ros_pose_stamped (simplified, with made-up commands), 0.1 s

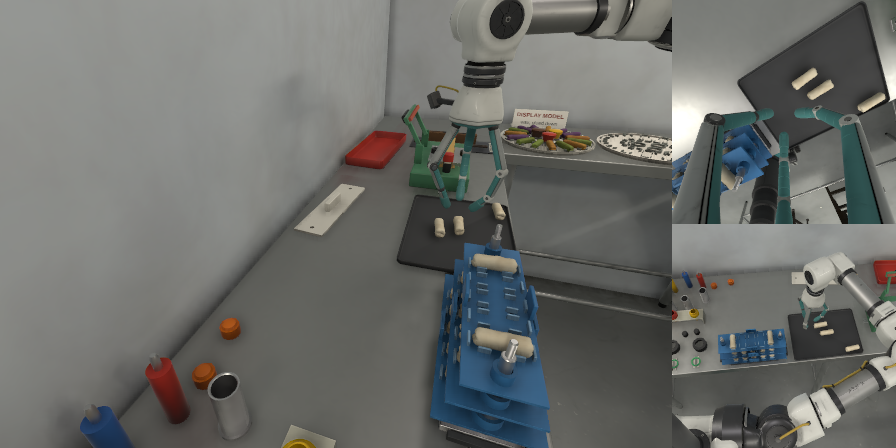R 508 -347 118, 0 0 -100, -81 -58 0, 38, tips 0 -25 200, 22 13 200, -22 13 200. Base. Camera 488 263 414, 35 -78 -52, -92 -40 -2
pose: {position: {x: 0.5078, y: -0.3467, z: 0.1185}, orientation: {x: 0.889, y: -0.457, z: -0.001, w: 0.002}}
gripper: {position: 0.0380}
thumb: {thumb_x: 0.0000, thumb_y: -0.0251, thumb_z: 0.1996}
index: {index_x: 0.0220, index_y: 0.0129, index_z: 0.1998}
middle: {middle_x: -0.0222, middle_y: 0.0128, middle_z: 0.1996}
base: {forward: 0.0000, left: 0.0000, turn_left: 0.000}

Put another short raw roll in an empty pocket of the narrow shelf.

pose: {position: {x: 0.5200, y: -0.3745, z: 0.1000}, orientation: {x: 0.839, y: -0.544, z: -0.002, w: 0.002}}
gripper: {position: 0.0378}
thumb: {thumb_x: 0.0000, thumb_y: -0.0254, thumb_z: 0.1996}
index: {index_x: 0.0227, index_y: 0.0128, index_z: 0.1996}
middle: {middle_x: -0.0229, middle_y: 0.0131, middle_z: 0.1994}
base: {forward: 0.0000, left: -0.0001, turn_left: 0.000}
